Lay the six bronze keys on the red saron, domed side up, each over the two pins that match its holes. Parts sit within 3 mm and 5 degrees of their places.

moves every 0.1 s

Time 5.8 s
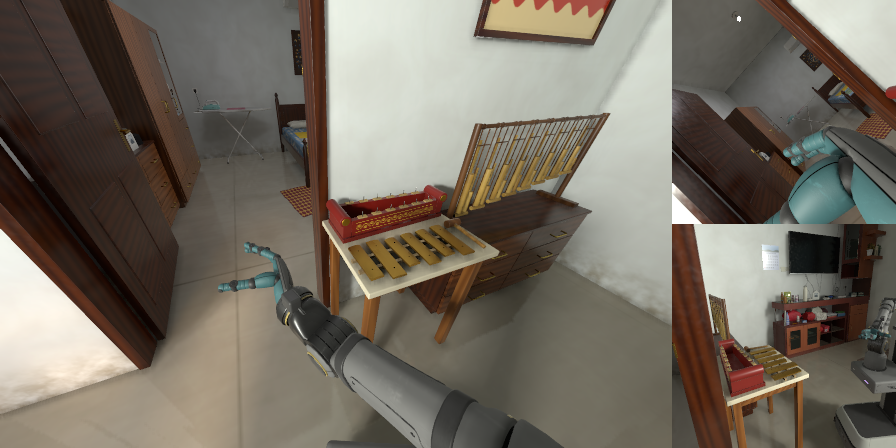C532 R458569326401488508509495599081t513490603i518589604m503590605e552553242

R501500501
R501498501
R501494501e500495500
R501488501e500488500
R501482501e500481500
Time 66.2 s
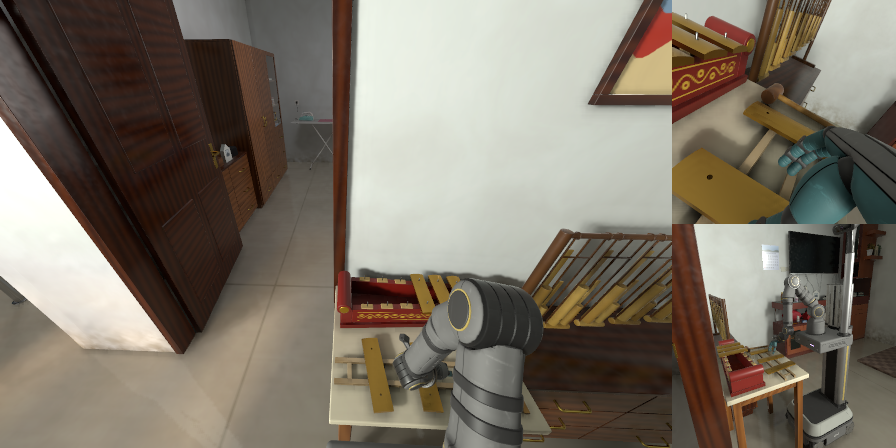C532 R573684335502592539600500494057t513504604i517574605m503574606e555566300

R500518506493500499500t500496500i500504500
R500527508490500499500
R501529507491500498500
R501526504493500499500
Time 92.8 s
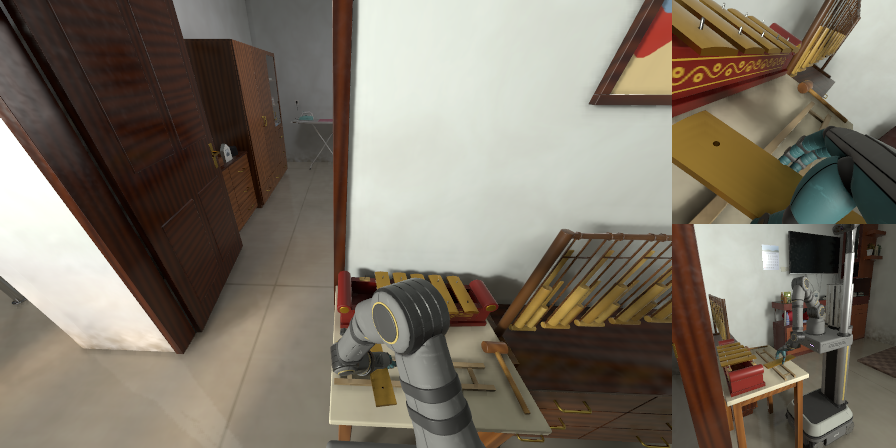C532 R535683339502597524600496508052t511508605i518572605m503572605e530568301

R500432514
R500441527
R499457544500502500500
R498474556500503500500
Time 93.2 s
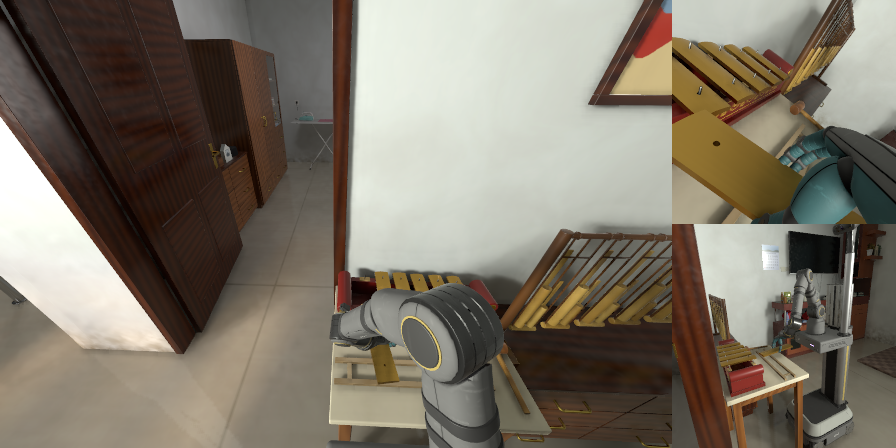C532 R534664347502597524600496507052t511507605i518571605m503572605e535559290

R498488564500504500500
R498495567500504500500t506538489
R498498567501504500500
R498499567501504500500
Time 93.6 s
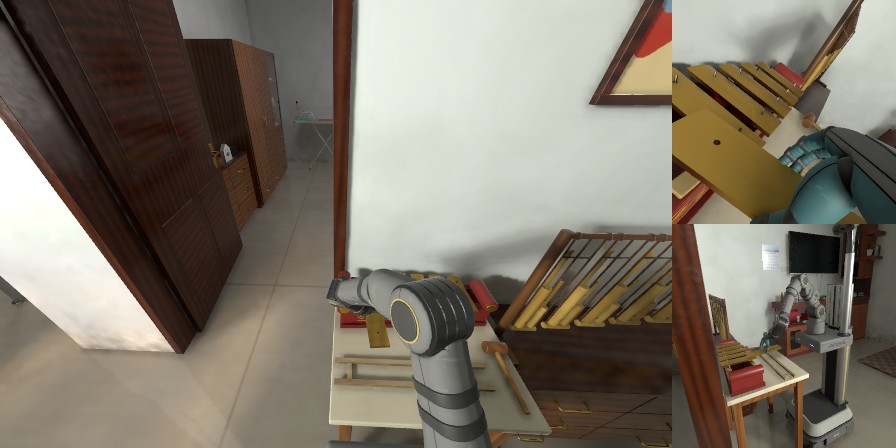C532 R533662366504597523600496503052t512508605i518571605m503572605e535568302

R498499566501504500500
R498498565501504500500
R498500559
R498502551
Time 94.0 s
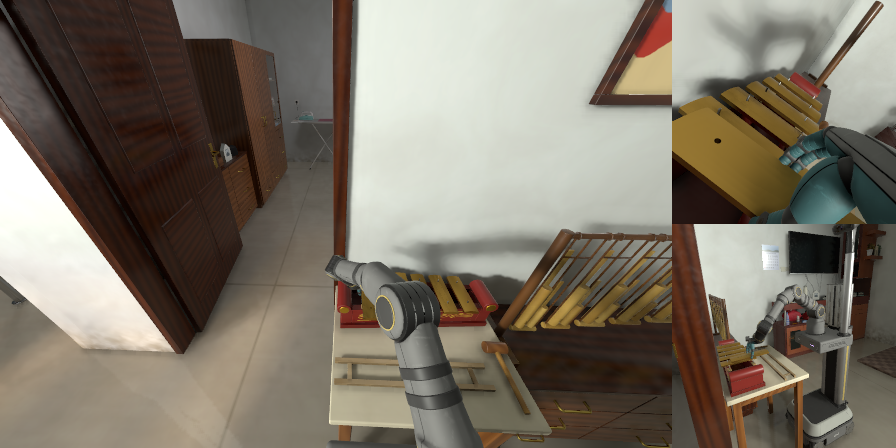C533 R532663391505597522600496497052t513508605i518572605m503572605e532584314

R499504536
R500504523
R500502511
hold
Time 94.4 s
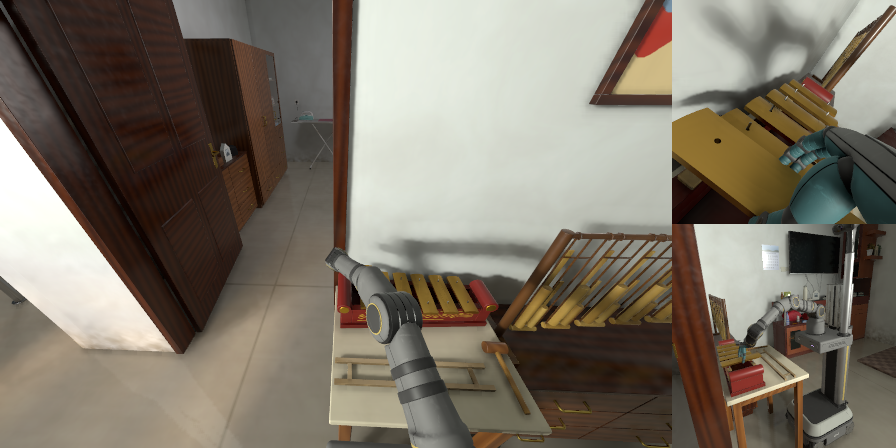C533 R532665401505597523600496497052t513508605i518572605m503572605e530596319

hold
hold
R500498499501500501500
R501501499502500501500
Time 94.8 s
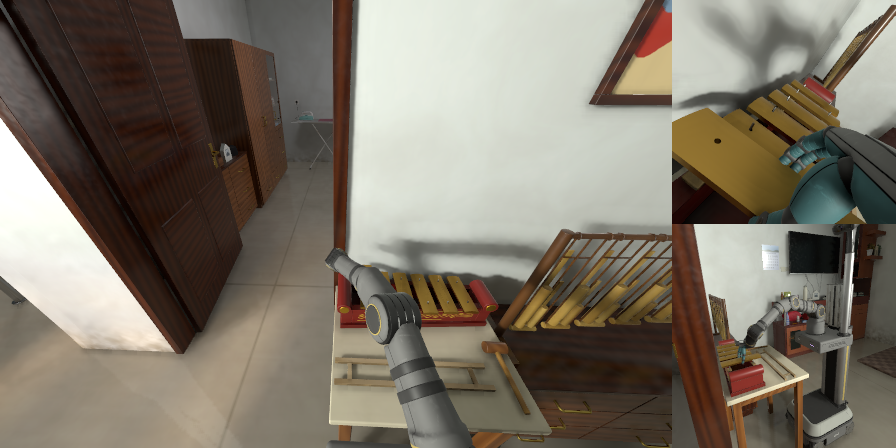C533 R531666401505597524600496497052t513508605i518572605m503572605e530596319

R501503498
R501503499t503538490
R500504499
R500505499
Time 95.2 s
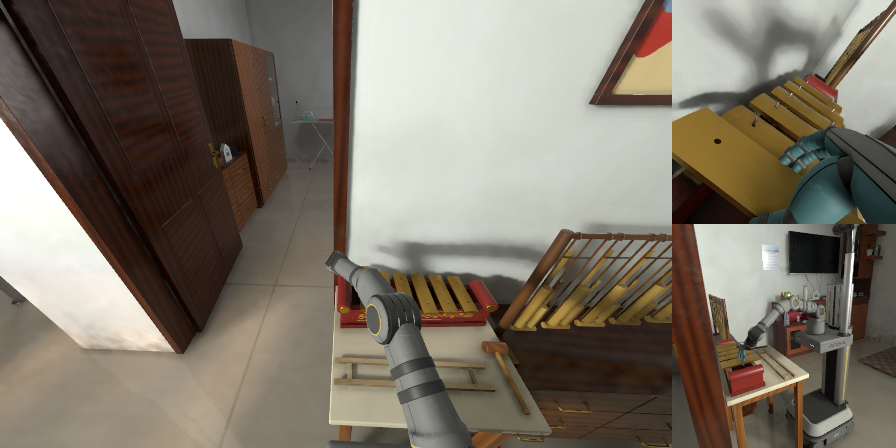C533 R531668401504597525600496497052t513507605i518571605m503572605e530597319

R501504499
R501500499
hold
hold
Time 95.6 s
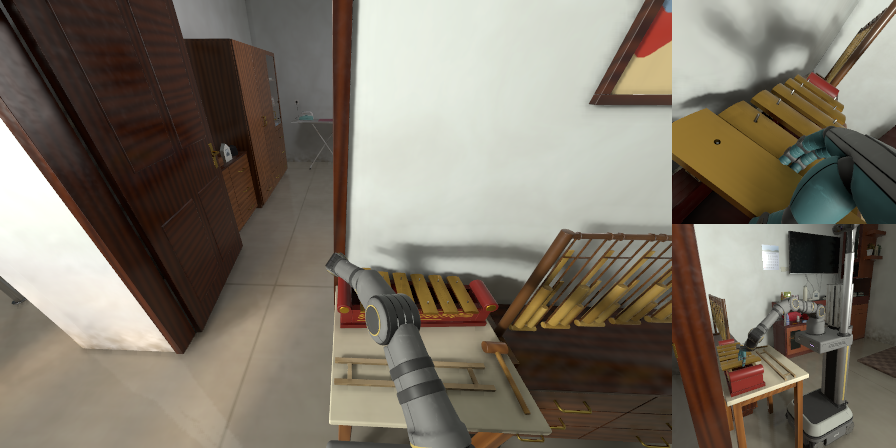C533 R531670401504597525600496497052t512507605i518571605m503572605e530598319

hold
hold
R501495498
hold
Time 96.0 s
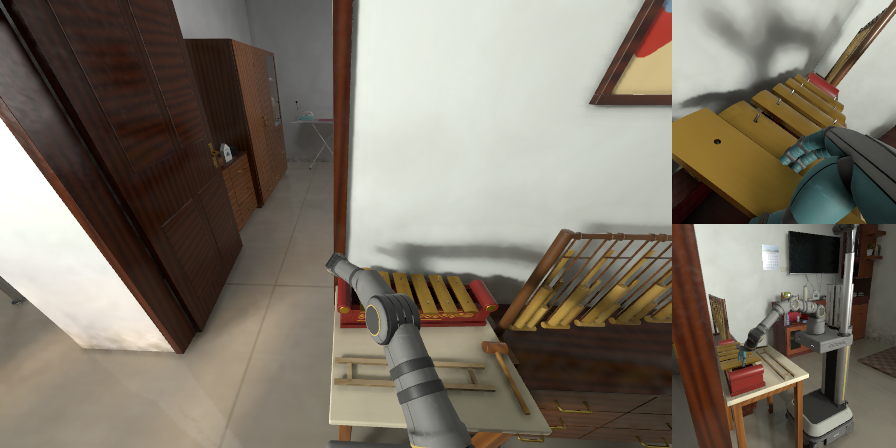C533 R531670401504597525600496497052t512507605i518571605m503572605e530598319

hold
R500495498
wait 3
R501501499
R500506499500501500500
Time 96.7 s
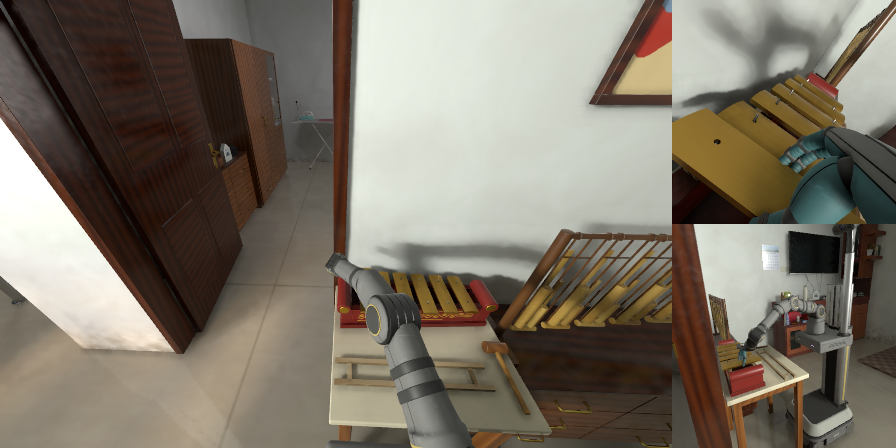C533 R531670401504597525600496497052t512507605i518571605m503572605e530597319

R500508499
R500506499
R501502499501500501500
hold
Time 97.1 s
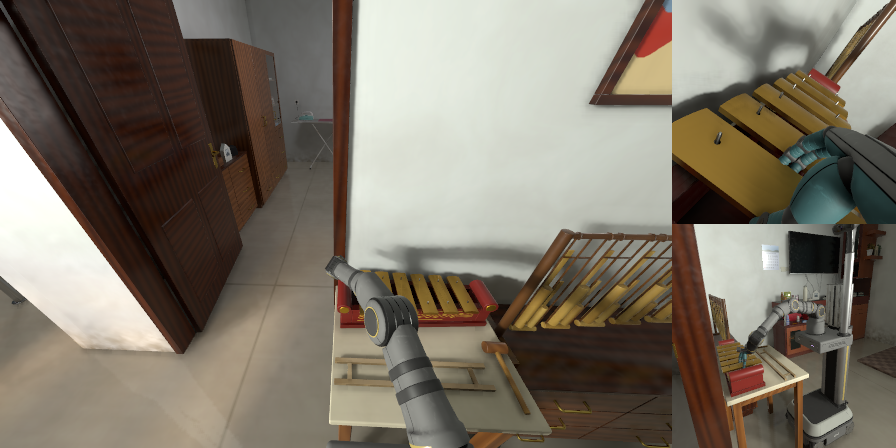C533 R531674401504597525600497496052t512507605i518571605m503572605e530600320

hold
hold
R501501500500500500500t502529494i499481497m501490498
Rt501510500i500493500m500496500
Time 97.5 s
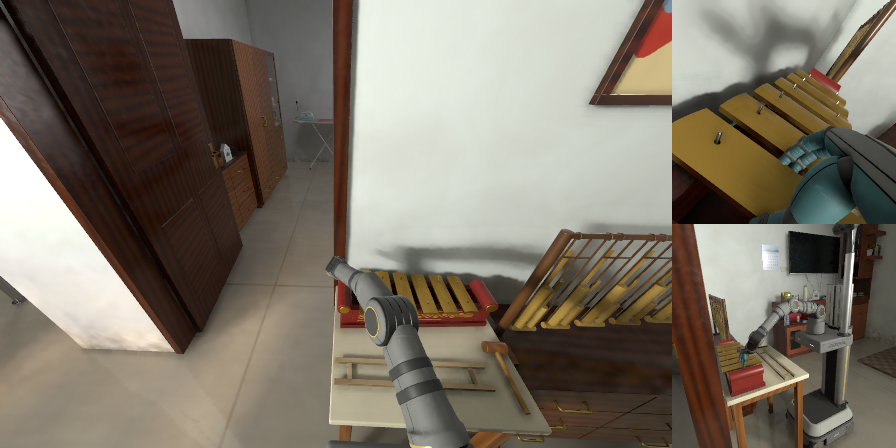C532 R531674401504597525600496496052t512507605i518572605m504572605e530600320

Rt500499500i500501500m500501500
R501501500t500499500i500501500
Rt500499500i500502500m500502500
Rt500499500i500502500m500503500
Rt501495499i500505500m500507500
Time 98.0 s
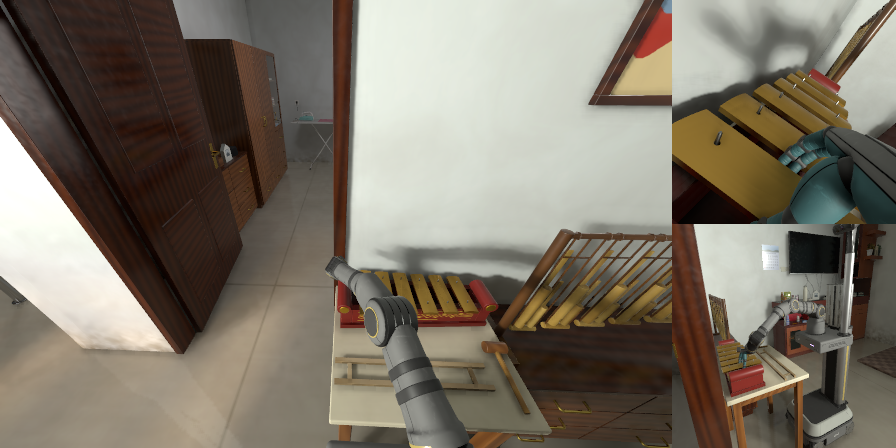C532 R531674402505597526600496496057t512504605i518575605m503573605e530601320

R501500499i500505500m500509499
R501494498t500498500i500502500m500509500
R502484497i500499500m500509499
R502468492502500501500t500502501i500497500m500508500
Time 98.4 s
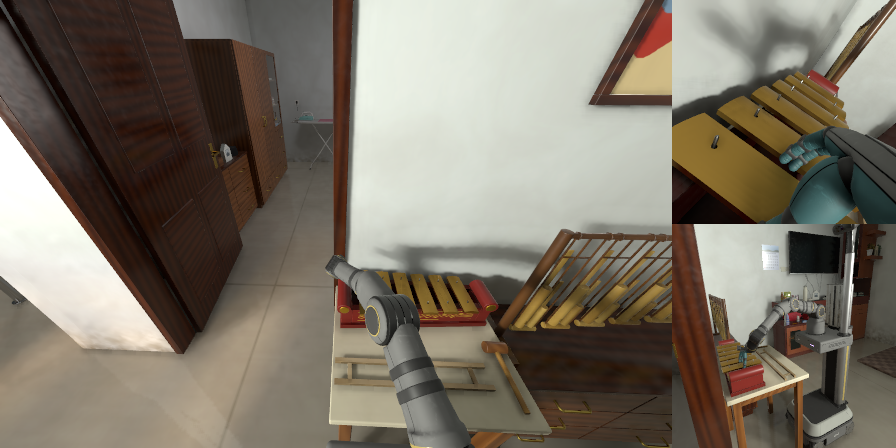C532 R531672401504597526600496496066t512501604i518578605m504580605e530599320

R501456485504500501500t500502500
R499449475510500501500m500497500e505438471
R499450465515500500500m500493500
R499456457519499501500m500492500
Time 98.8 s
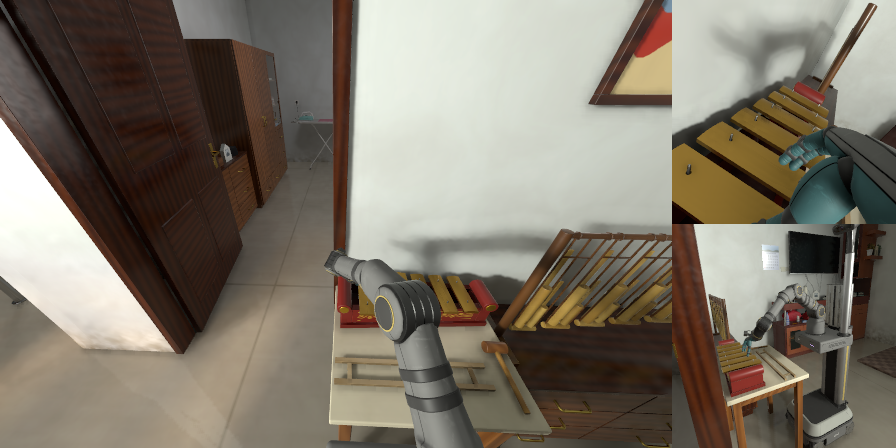C532 R531654393503592538600498497062t512503604i518576605m504580605e532580312

R500462452519499501500
R500468453517500501500m500497500
R500472457513500501500
R500479467508500500500
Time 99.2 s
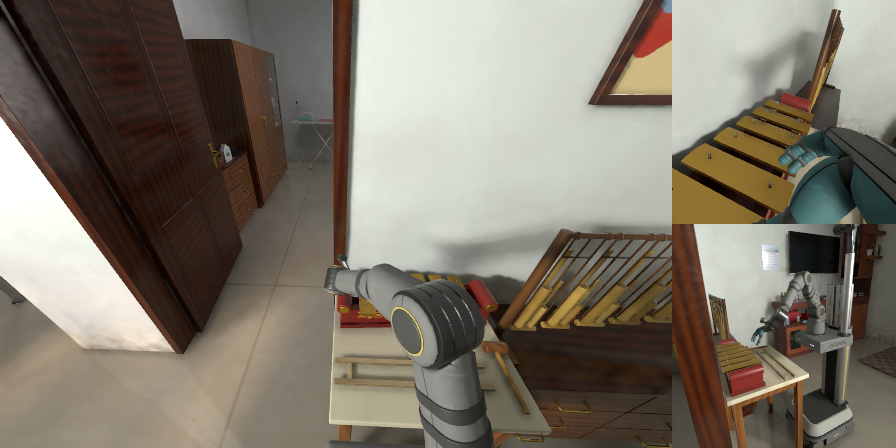C532 R531643378501583556600500498061t512503604i518576605m504576605e534562295

R500485477504500500500
R501492488
hold
hold
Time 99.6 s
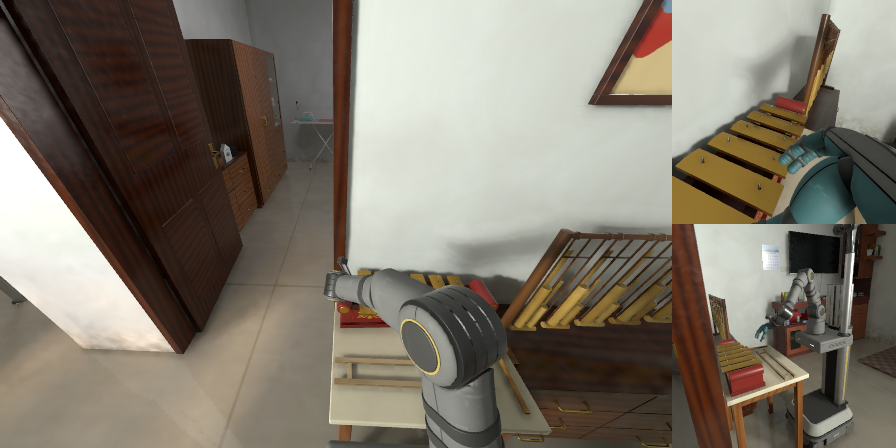C532 R531640374502582557600500497060t512503604i518576605m504576605e535559289

R500500500
hold
hold
hold
hold
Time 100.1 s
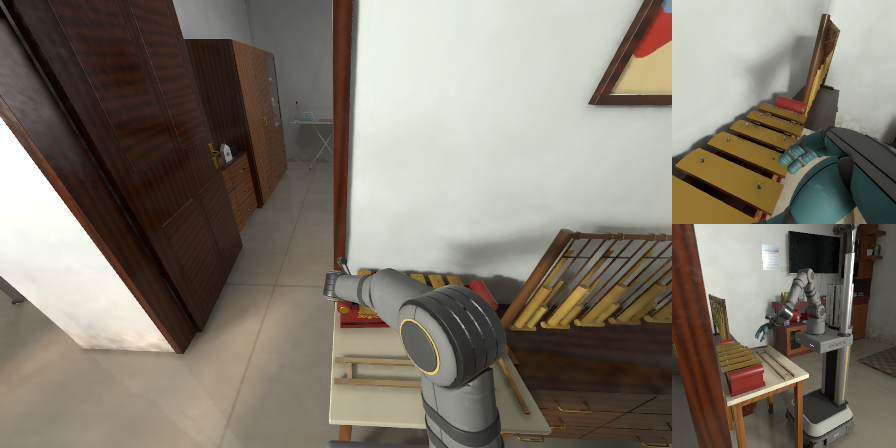C532 R530640374502582557600500497060t512503604i518576605m504576605e534559289

R501500501
hold
hold
hold
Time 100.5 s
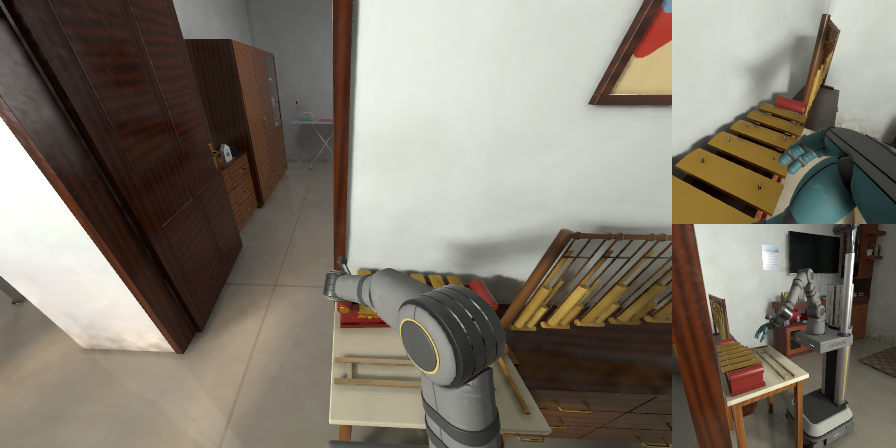C532 R530640374502582557600500497060t512503604i518576605m504576605e534559289

done
